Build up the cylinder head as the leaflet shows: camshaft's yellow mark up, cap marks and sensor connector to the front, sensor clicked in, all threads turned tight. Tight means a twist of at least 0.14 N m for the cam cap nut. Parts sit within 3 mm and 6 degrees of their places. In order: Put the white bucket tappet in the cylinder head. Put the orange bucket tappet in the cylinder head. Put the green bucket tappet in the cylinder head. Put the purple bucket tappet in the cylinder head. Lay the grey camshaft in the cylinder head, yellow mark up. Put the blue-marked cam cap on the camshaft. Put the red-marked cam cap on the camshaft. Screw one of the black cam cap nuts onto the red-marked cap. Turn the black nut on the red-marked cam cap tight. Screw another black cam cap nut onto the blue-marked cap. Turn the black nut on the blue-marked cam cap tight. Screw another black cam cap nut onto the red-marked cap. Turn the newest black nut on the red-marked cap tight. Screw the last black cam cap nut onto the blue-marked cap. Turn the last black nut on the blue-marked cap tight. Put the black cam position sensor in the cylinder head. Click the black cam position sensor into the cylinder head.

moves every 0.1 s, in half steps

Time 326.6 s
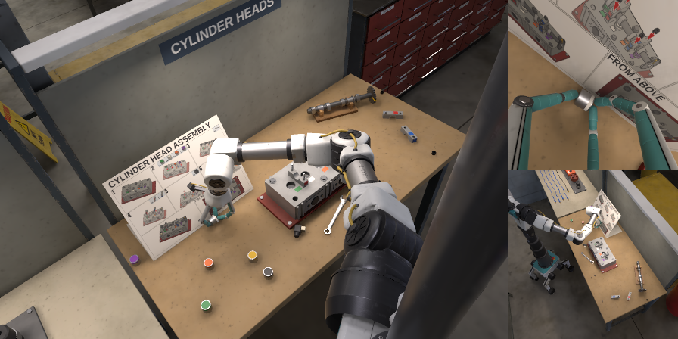C549 R434778438480596517565501576022t500465700i507505700m492504700e538694425

Rt500506500
Rt500507500
Rt500508499i501499499m500500499
Rt500509498i501497499m501499499
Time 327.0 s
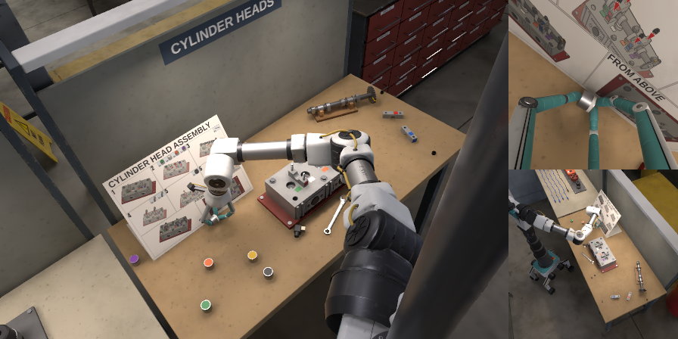C549 R434778438480596517565501576020t500470700i507506700m492506700e538694425

Rt500509498i501495498m501497498
Rt500509498i500493499m500494499
Ri499492499m500493499
Rm500492499
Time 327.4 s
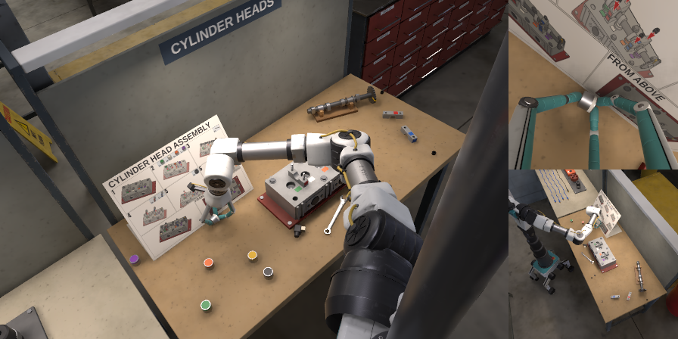C549 R434778438480596517565501576019t500471700i508506699m493506699e538695425

hold
R502494496
R505488493
R509480488500502500500
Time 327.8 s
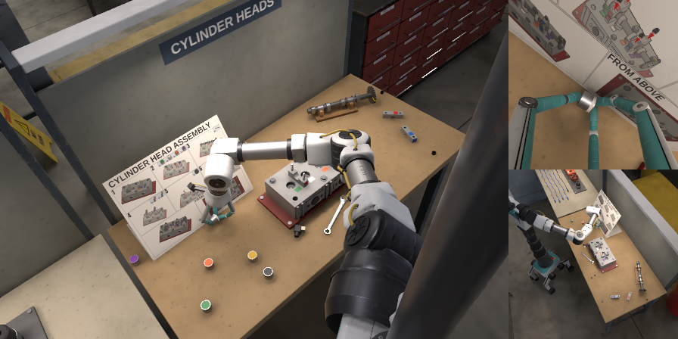C549 R435777438480596517565501576019t500471700i508505700m492505699e538694425

R518476478500512500500
R526478469500524500500
R534486458500540500500
R539492450499552498500
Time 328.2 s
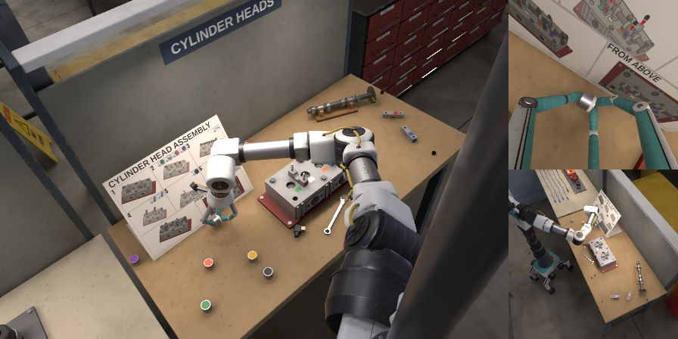C549 R438774434481596519574501567019t500471700i508505700m492505699e540692425

R542498449499558498500
R541500451499556498500
R531504462502544499500
R521508472500530500500
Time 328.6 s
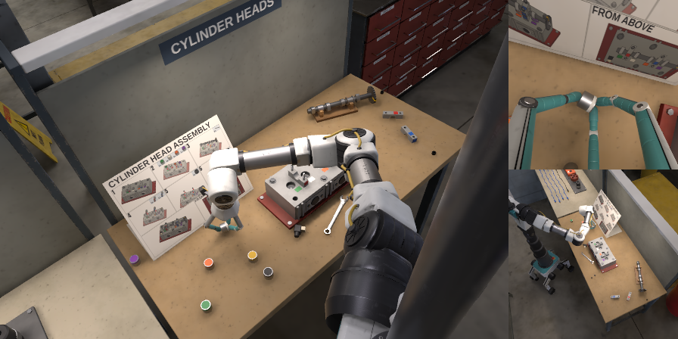C549 R446775426489597524592501540019t500471700i508505700m492505699e541694425

R512514484500516500500
R506516490
hold
hold
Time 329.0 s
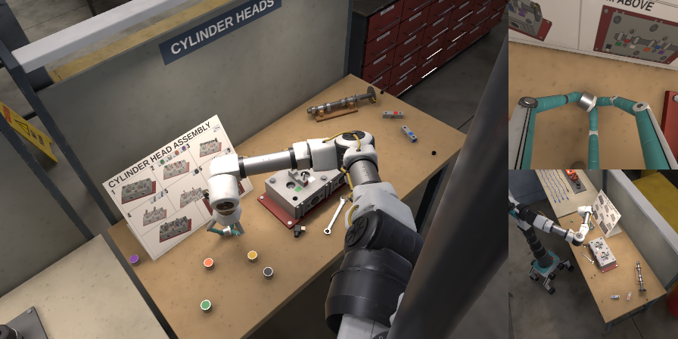C549 R447778424491597524594501533019t500471700i508505700m492505699e541695424

hold
hold
Rt500492501i499498500m500499501
Rt500491501m500498501
Rt500491501i499498500
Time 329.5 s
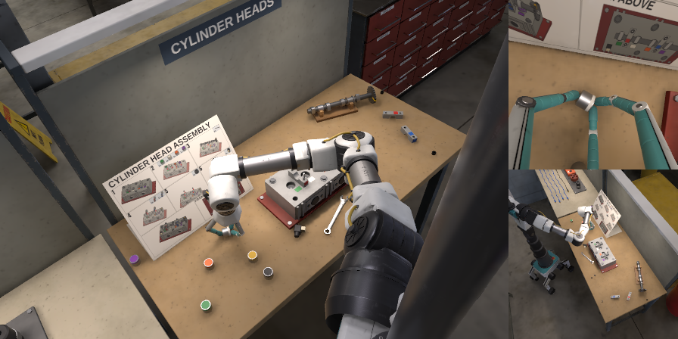C549 R447778425491597524594501534022t500464701i507504700m492504700e541695424

Rt500494500
Rt500495499i500501500m500501499
Rt500496499
Rt500497499
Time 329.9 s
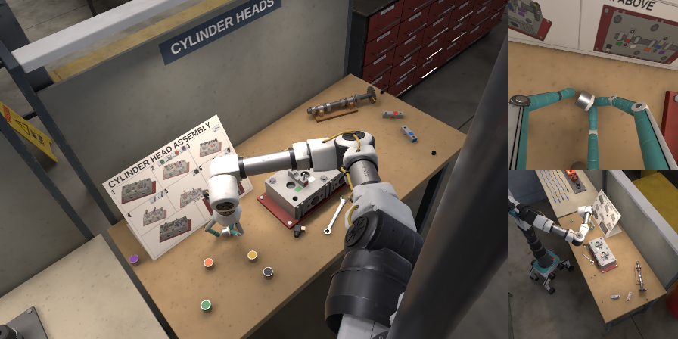C549 R447778425491597524594501534027t500457700i507504700m493504699e541695424

hold
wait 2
R501498497e504510495
Re506528487
Re509546479
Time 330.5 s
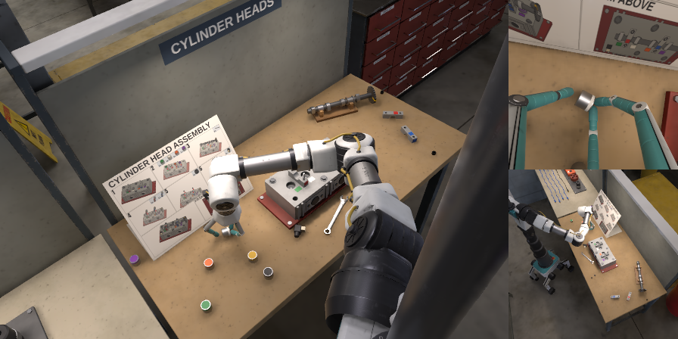C549 R447778425491597524594501534028t500455700i507504700m492504699e541697424

Re510556473
Re510560469
Re508564466
Re506566462
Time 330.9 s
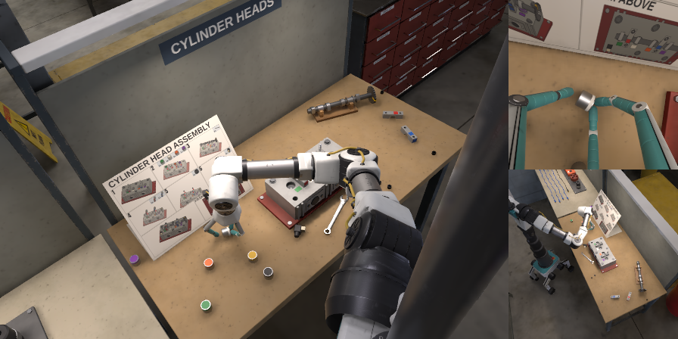C549 R447778424490597524594501534028t500455700i507504700m492504699e542707419

Re503568457
Re500570452
R502496499e497564454
R503486498e499530478
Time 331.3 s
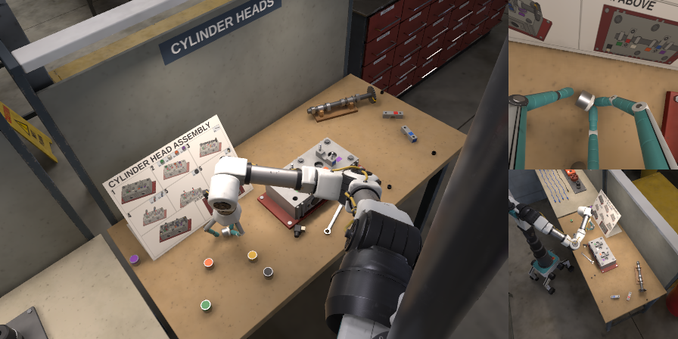C549 R447778424490597524594501534028t500455700i507504700m492504699e543719411

R504472500503498501500e504490507
R507456501508482502500e522460527
R508450502513460506500
R508458502520432511500
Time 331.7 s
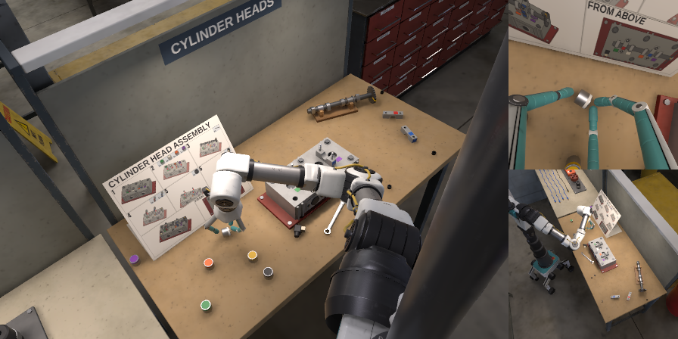C549 R448772425487596526590501543028t500455700i507504700m492504699e546716413

R506470503524408518500e609424526
R503480505524398526500e625408521
R499486507520396528500e618394518
R498488508516406528500e597394514
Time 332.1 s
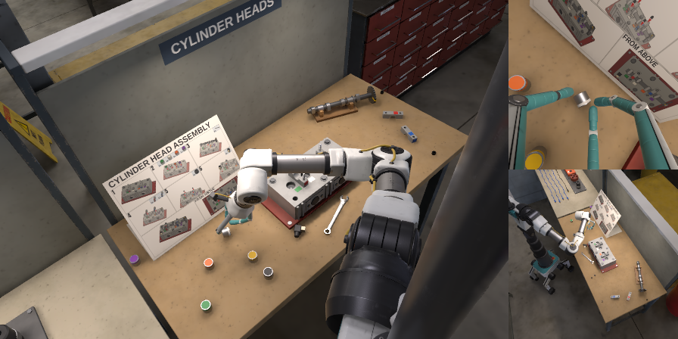C549 R447768426460589524553501585029t500455700i507504700m492504699e564701417

R496490509510418526500e572406510
R494492510508428526500e552446498
R494494513505434525500e539488487
R494496517502436524500e527534475
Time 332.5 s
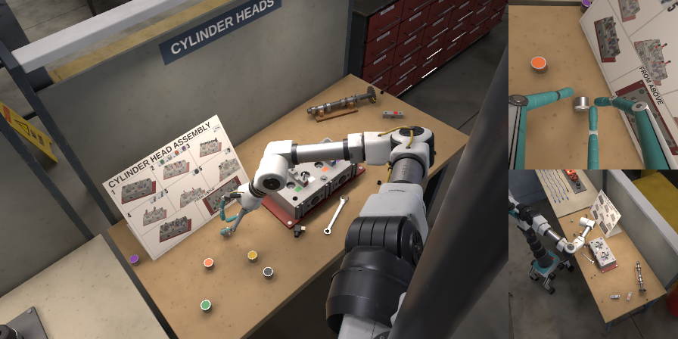C549 R445766427441581504508501600029t500455700i507504700m492504699e574689418

R495496519500436525500e513576463
R495496515498442522500e496600456
R494496506499452519500e483596462
R493496499501468513500
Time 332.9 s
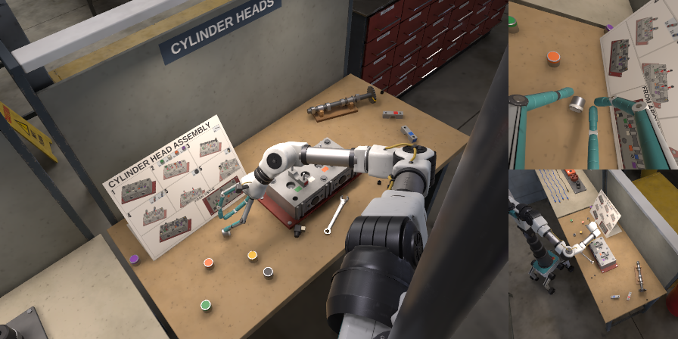C549 R443766429434573482474501597029t500455700i507504700m492504699e575702412

hold
hold
R502496496500498500500
hold
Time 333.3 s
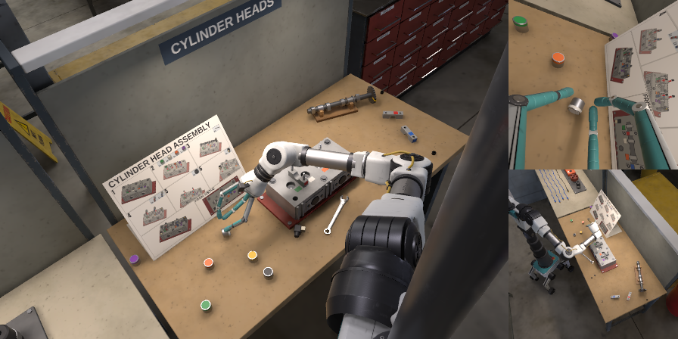C549 R443766429433571477467500594029t500455700i507504700m492504699e574705411

hold
R501500497500502500500
R502510496500508500500
R504524495500514500500
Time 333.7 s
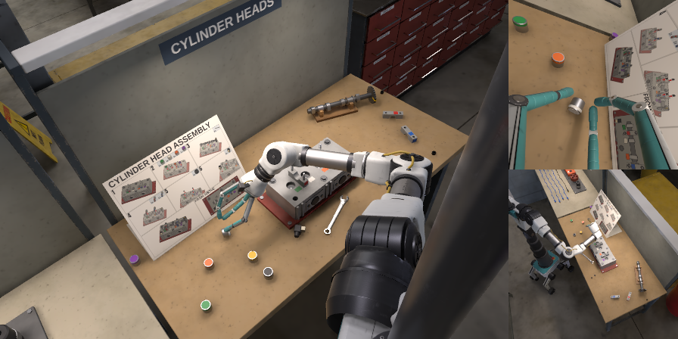C549 R443766429433571478468500595029t500455700i507504700m492504699e574706411

R504534495500516500500
R504540495500514500500
R502540496
R502538496
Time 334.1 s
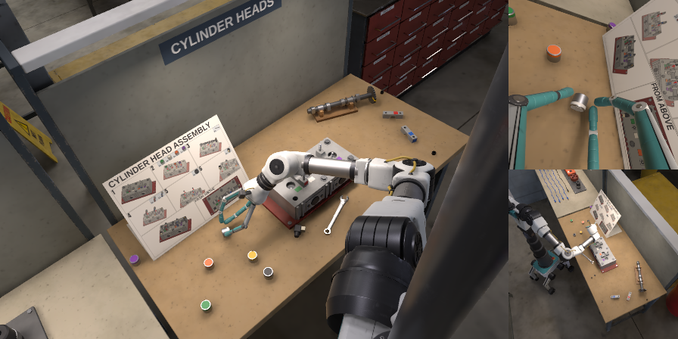C549 R443773429431571483476500597029t500455700i507504700m492504699e575708408

R502530495
R502522495
R502512495
hold
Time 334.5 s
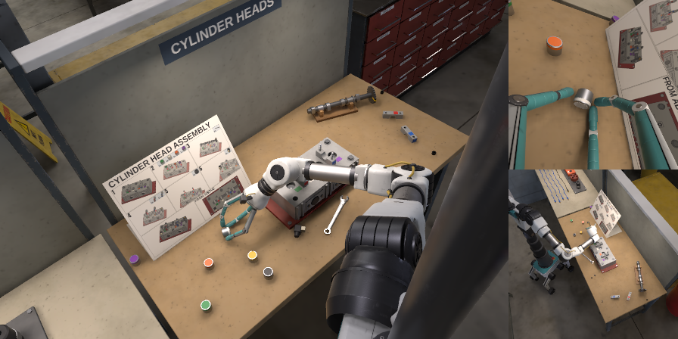C549 R443778428431571483476500597029t500455700i507504700m492504699e575711407

hold
hold
Rt500508500
hold
Rt500507500
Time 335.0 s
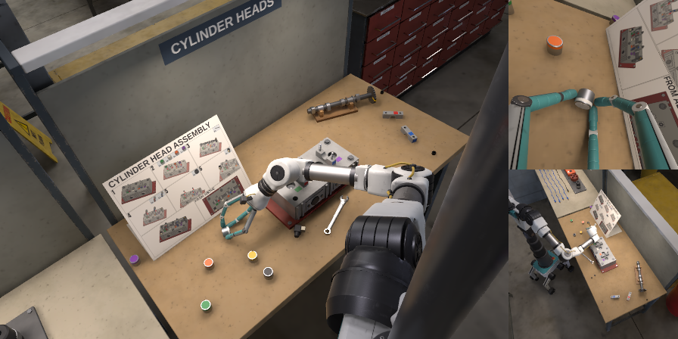C549 R443778428431571483476500597024t500462700i507504700m492504699e575711407

Rt500507500
Rt500507500
Rt500508499
Rt500509499i501499500m501498501
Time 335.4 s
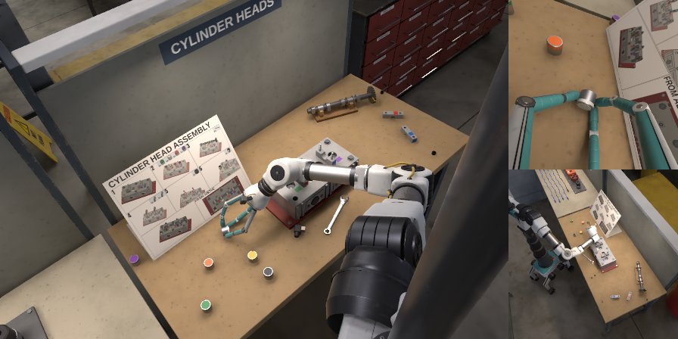C549 R443778428431571483476500597022t500467700i507506700m492506700e575711407

Rt500509498i501497499m501496500
Rt500509498i501495499m502493500
Rt500509498i501493499m503491498
Ri499493499
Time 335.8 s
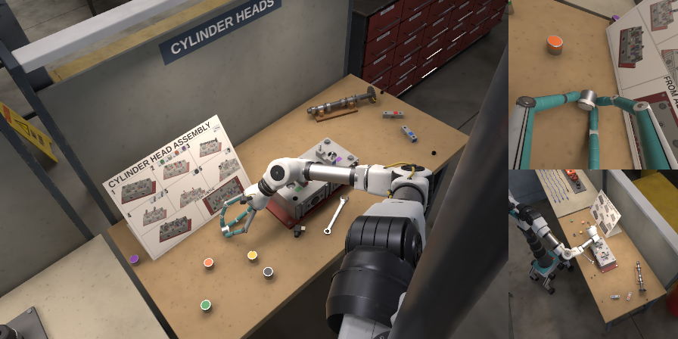C549 R443778428431571483476500597022t500469700i509505700m492506701e575711407

hold
hold
R500486496
R500474496501500497500
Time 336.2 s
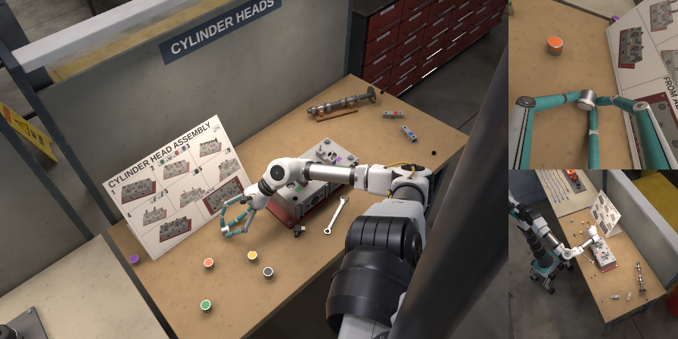C549 R443778428431571483476500597021t500468700i509505700m492505701e575711407

R497462495503500485500
R493460495508500470500
R490468494510500457500e440422569
R490482494511500450500e421450556
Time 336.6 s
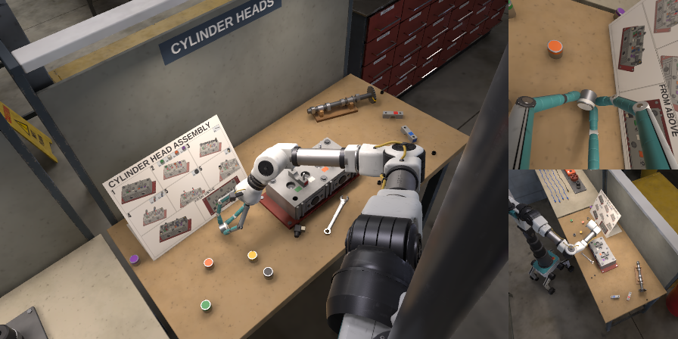C549 R443773427445582486476500597021t500468700i509505700m492505701e570700416

R491490496512500447500e407484539
R490494499513500446500e399508525
R489494497515500445500e386526514
R485496495515500441500
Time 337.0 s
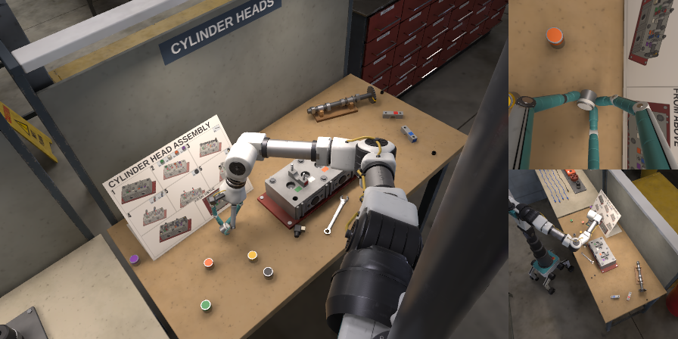C549 R443774428474596493476501597021t500468700i509505700m492505701e553699421

R483496494516500436500
R480498493517500433500
R479498491518500430500
R481502490517500433500e332492476
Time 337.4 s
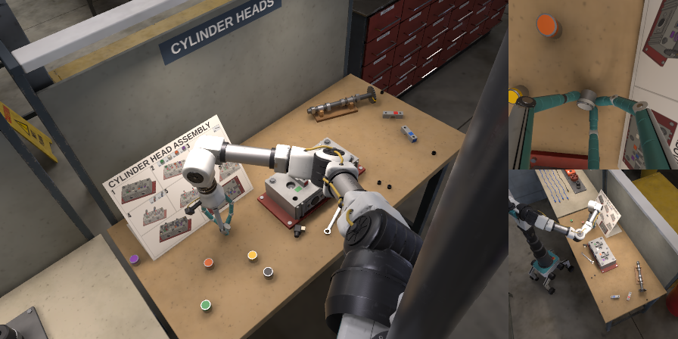C549 R442775428514599502477501597021t500468700i509505700m492505701e525705420

R483508491516500438500e346474475
R490514494514500455500e390472480
R496518498e439482489
R502516499
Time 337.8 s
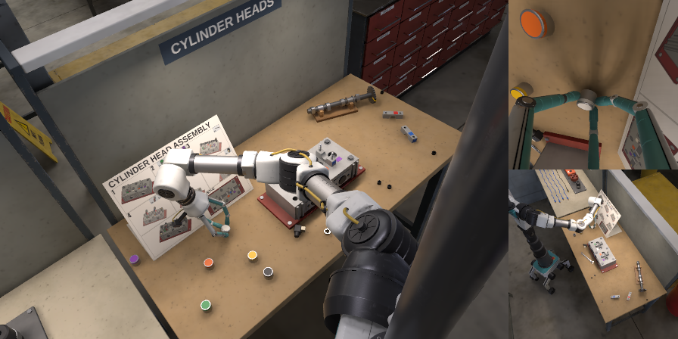C549 R442777428538592509477500597021t500468700i509505700m492505701e504701416

hold
hold
hold
Rt500495500i498499500m501500499
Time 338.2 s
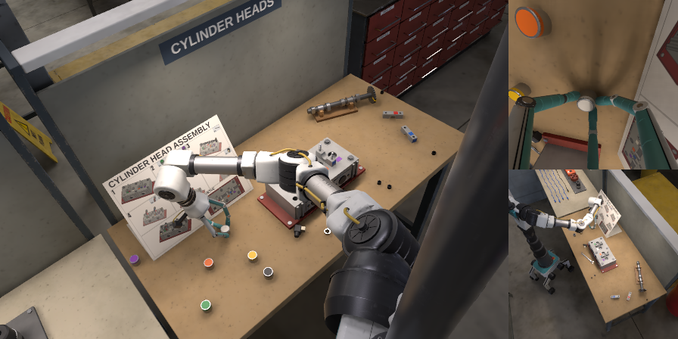C549 R442778428538592509477500597022t500468700i509505700m492504701e504701416

Rt500491501i497499499m501501499
Rt500491501i495498498
Rt500491501i497499499m500501499
Rt500494500i501500500
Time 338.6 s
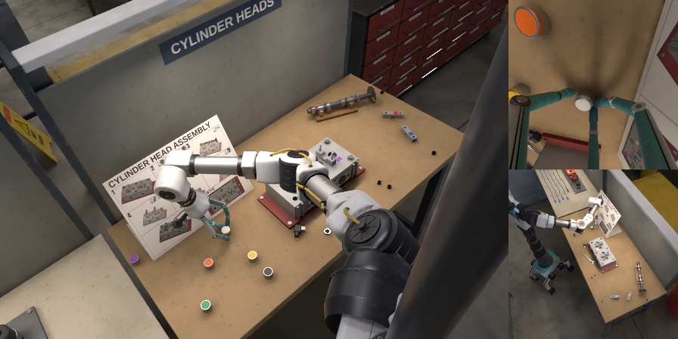C549 R442778428538592509477500597027t500456701i505504699m493505699e504701416

Rt500495499m500499500
Rt500496499
Rt500497499
hold
hold
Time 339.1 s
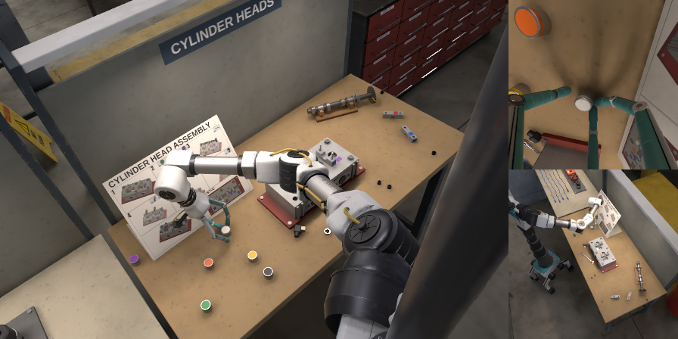C549 R442778428538592509477500597031t500451699i507504699m493504699e504701416

R500488500
R499476503e495482507
R498460505e494468513
R499450510e494458517
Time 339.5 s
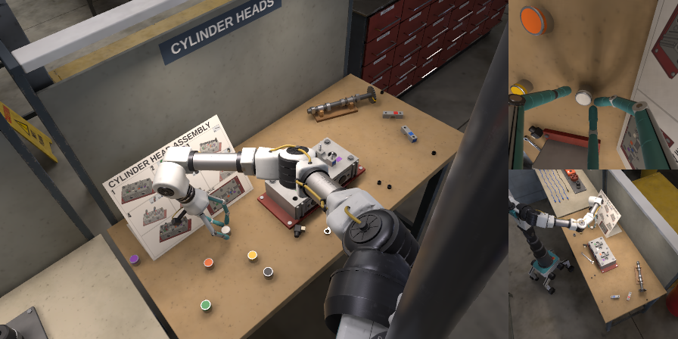C549 R442774429538592509477500597031t500451699i507504699m493504699e504698417

R498440508e495452519
R500436504e496452518
R501442502e496460514
R502456499e496470509
